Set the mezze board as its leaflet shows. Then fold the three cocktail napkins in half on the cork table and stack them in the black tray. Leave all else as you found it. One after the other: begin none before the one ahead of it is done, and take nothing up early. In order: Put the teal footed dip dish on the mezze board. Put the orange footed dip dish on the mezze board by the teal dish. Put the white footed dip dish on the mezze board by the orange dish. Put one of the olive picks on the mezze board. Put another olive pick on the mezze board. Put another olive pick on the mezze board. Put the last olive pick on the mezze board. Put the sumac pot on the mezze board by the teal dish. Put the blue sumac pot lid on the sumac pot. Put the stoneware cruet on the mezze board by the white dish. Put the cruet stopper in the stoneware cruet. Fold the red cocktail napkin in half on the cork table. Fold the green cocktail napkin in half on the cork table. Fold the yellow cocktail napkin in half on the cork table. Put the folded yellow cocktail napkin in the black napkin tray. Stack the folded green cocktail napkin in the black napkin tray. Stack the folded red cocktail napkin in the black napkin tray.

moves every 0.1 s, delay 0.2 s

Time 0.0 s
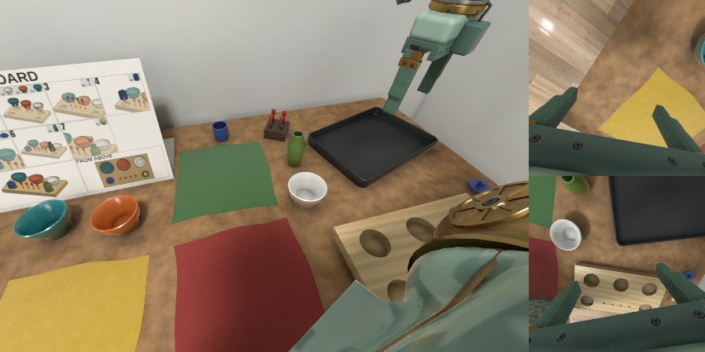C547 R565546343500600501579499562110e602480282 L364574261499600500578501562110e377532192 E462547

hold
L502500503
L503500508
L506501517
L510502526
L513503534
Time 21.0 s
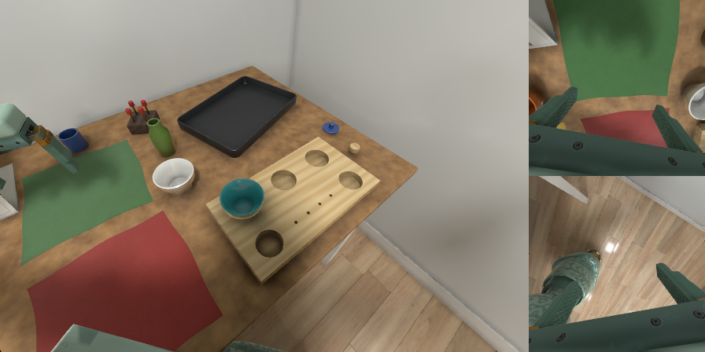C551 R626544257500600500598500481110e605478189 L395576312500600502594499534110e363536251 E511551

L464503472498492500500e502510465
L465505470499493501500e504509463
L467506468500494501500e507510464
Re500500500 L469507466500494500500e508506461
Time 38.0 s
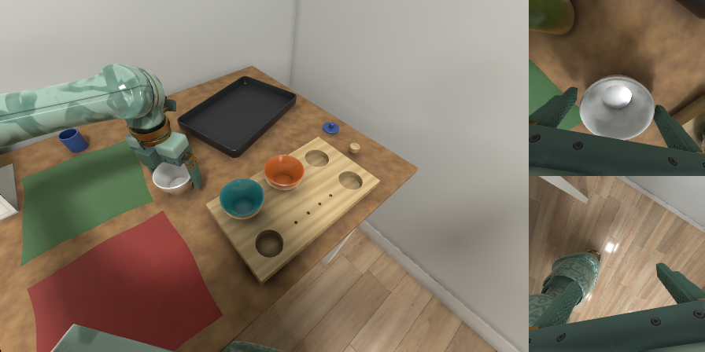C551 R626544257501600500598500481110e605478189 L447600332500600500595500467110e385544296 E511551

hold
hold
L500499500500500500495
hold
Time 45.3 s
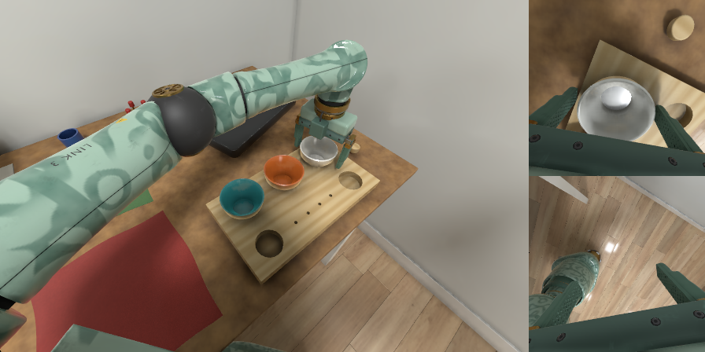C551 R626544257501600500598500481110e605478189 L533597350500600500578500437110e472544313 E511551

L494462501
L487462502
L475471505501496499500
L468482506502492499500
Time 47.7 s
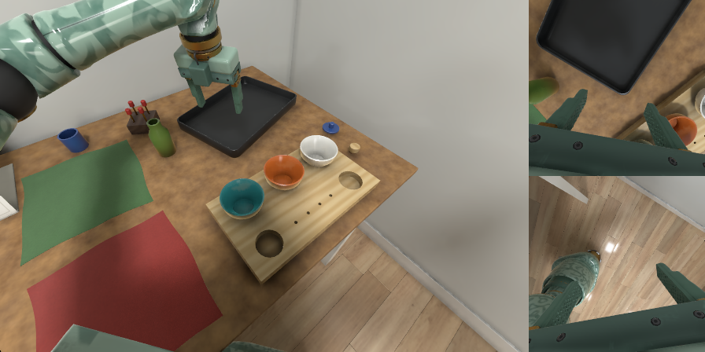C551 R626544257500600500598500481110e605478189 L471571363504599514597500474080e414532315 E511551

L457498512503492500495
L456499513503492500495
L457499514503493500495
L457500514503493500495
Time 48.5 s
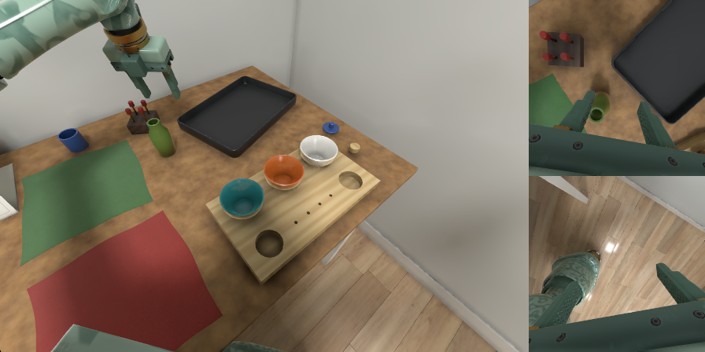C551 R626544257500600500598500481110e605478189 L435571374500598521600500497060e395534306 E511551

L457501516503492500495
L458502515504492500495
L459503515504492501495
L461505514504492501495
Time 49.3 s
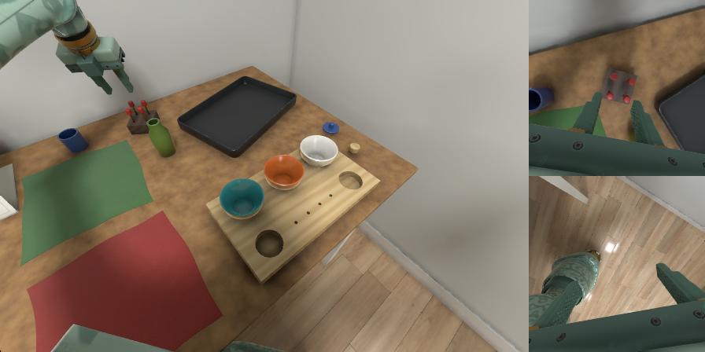C551 R626544257501600500598500481110e605478189 L403576386495596529598500517040e390537302 E511551

L500507499501500501495
L501502499501500500495
L500500500500500500495
L500499500
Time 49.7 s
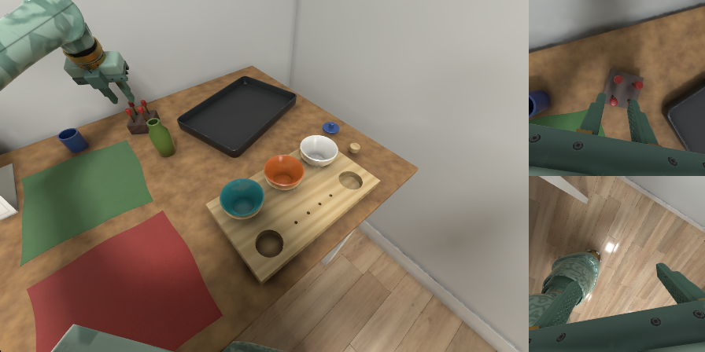C551 R626544257501600500598500481110e605478189 L402582386495596529599500517030e390540301 E511551

hold
L500499499500500500496
L499501499
L499504499
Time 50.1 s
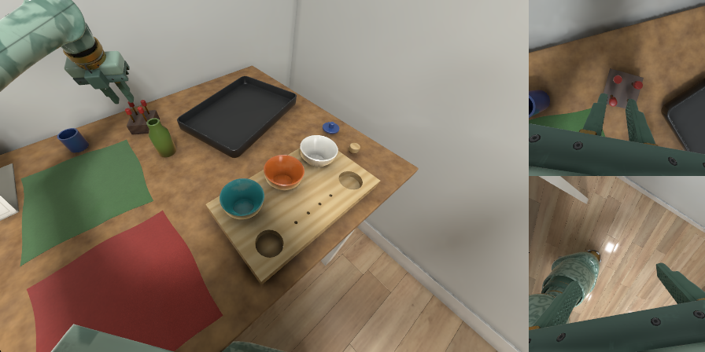C551 R626544257501600500598500481110e605478189 L402582386495596529599500517024e390540301 E511551

L498508499
L498511499
L498514499
L499515499
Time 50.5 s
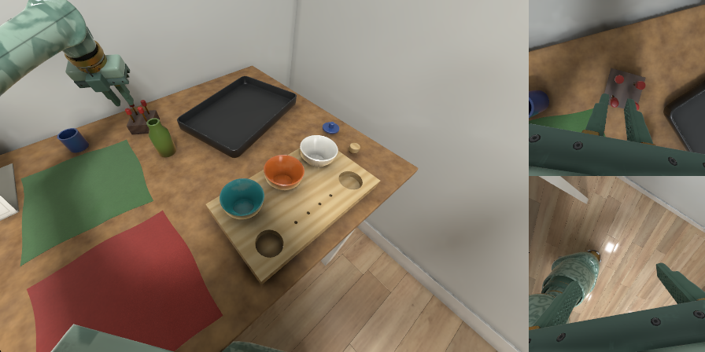C551 R626544257501600500598500481110e605478189 L402584386495596529599500517024e389541301 E511551

L500514499
L500512499
L500509499
L500506499
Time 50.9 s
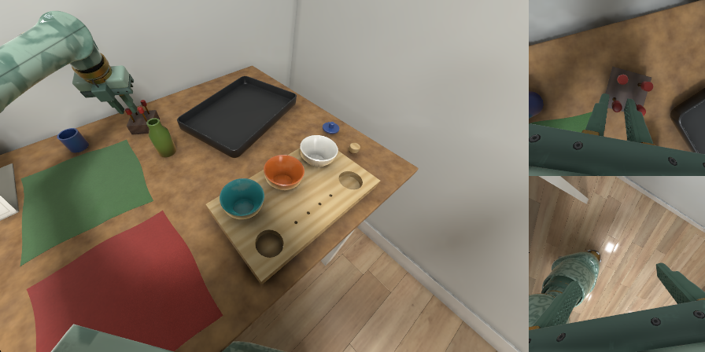C551 R626544257501600500598500481110e605478189 L402591386495596529599500517024e389543300 E511551

L500502500
hold
hold
hold
hold
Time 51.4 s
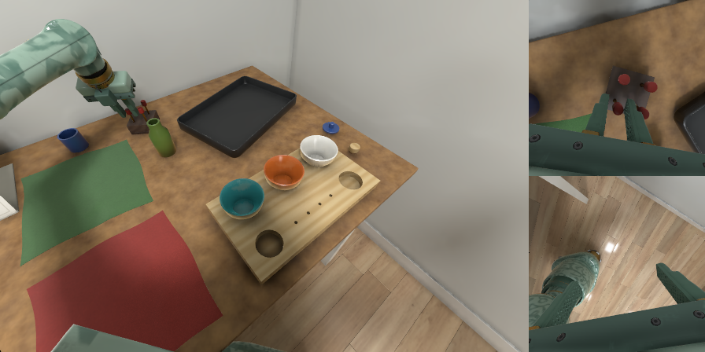C551 R626544257501600500598500481110e605478189 L402593386495596529599500517024e389544300 E511551

hold
L499500499
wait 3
L500499500500500500497
hold
L500499500500500500497
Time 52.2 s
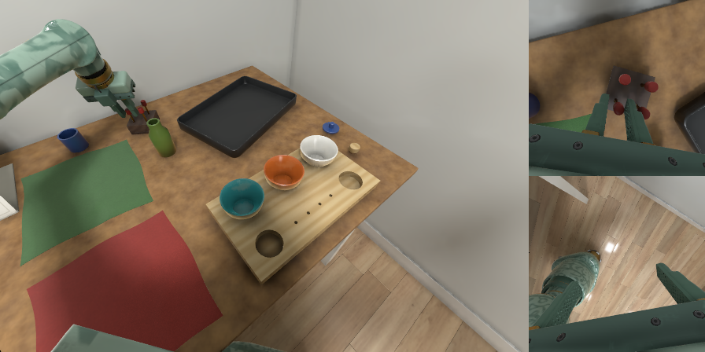C551 R626544257501600500598500481110e605478189 L401593386495596529599500517024e389544300 E511551

hold
L500500499500500500497
hold
L499499500500500500497
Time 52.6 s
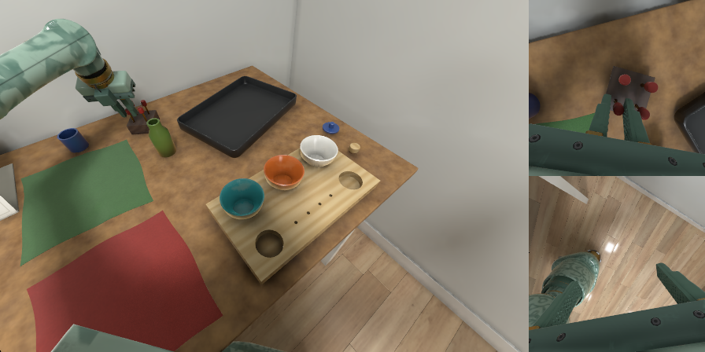C551 R626544257501600500598500481110e605478189 L401593386495596529599500517018e389544300 E511551

L500499500
L500499500500500500497
hold
L500499499500500500497
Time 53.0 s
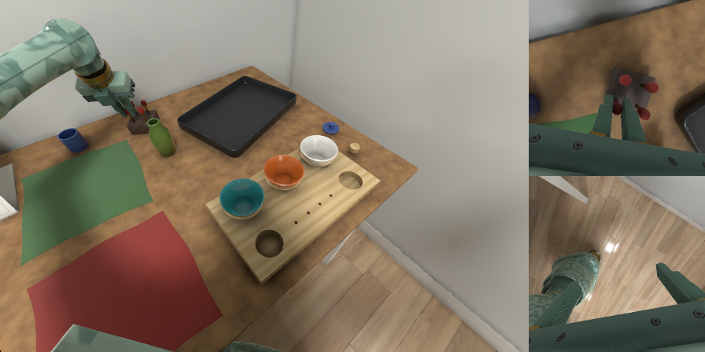C551 R626544257501600500598500481110e605478189 L401593386495596528599500517013e389544300 E511551

L500499499500500500497
L500500500500500500497
L500500500500500500497
hold
L500498499501500500497
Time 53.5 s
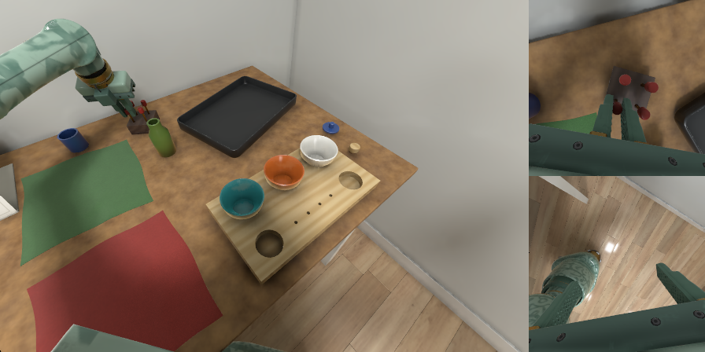C551 R626544257501600500598500481110e605478189 L401593386495596528599500517013e389544300 E511551

L500496499
L499493500
L500490500
L501489500
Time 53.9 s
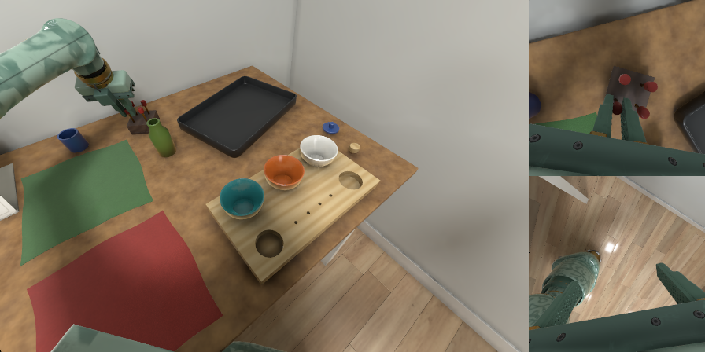C551 R626544257501600500598500481110e605478189 L401592386495596529599500517013e389544300 E511551

L500489499
L500489499
L500489500
L500490500
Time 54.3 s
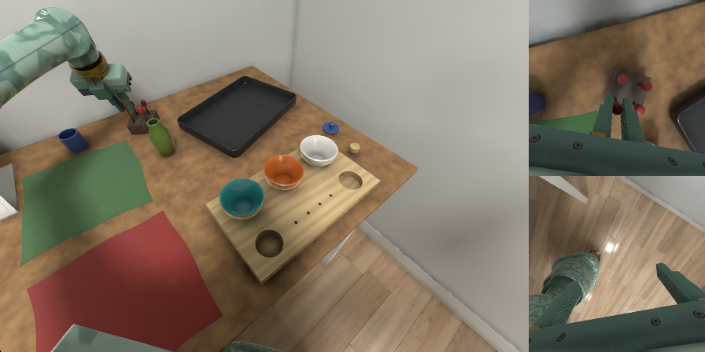C551 R626544257501600500598500481110e605478189 L401588386495596529599500517013e389543300 E511551

L500492500
L500491500
L500487500
L500477499
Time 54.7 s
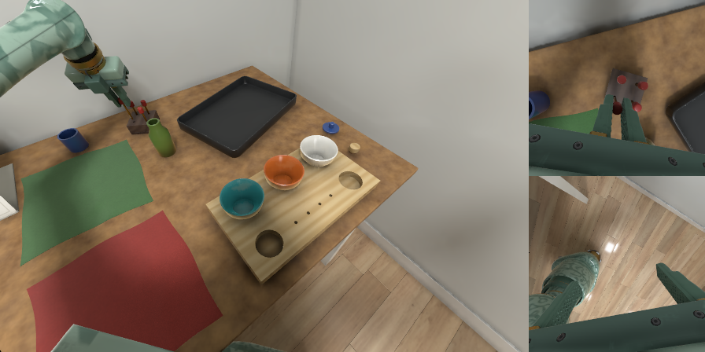C551 R626544257501600500598500481110e605478189 L401584386495596529599500517013e389541300 E511551

L500466499
L506461496499501500500
L515464492499502500500
L525474487499504500500
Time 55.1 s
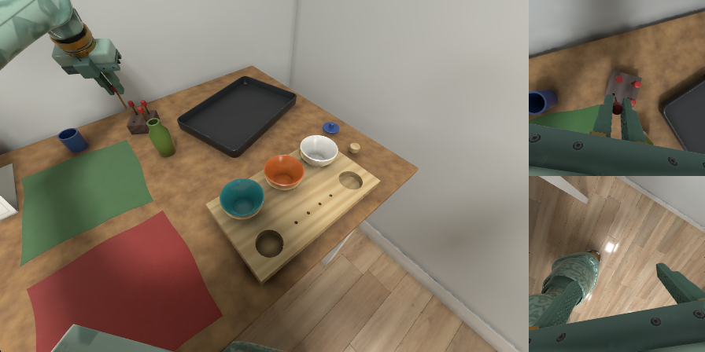C551 R626544257501600500598499481110e605478189 L401573386495596529599500517013e389538301 E511551

L534486483499508500500
L539496480499510500500
L541500478499510500500
L541501478499509500500
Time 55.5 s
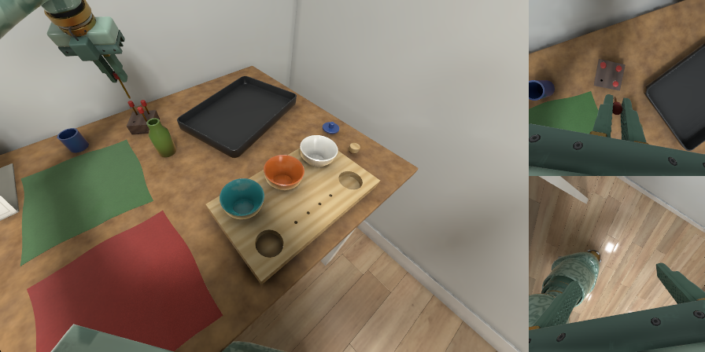C551 R626544257501600500598499481110e605478189 L413564380497596528600500509013e390534301 E511551

L542501478499509500500
L542501479499509500500
L542501478498509500500
L541501478498509499500
